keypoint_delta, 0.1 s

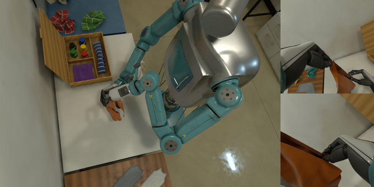R -55 1076 349, -2 -9 -100, -100 0 2, 0, tips 14 39 125, 23 48 125, 4 48 125. L -22 868 321, -27 95 13, 86 18 48, 0, tips 15 -40 125, 19 -52 126, 5 -45 125. Base. Camera 1275, 11 92 36, 99 -12 0

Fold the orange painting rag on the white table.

R507484514500524498500523498t503524490i497487494m501493496 L508505486499497511499498512t502478491i501516494m500505497 B500500500
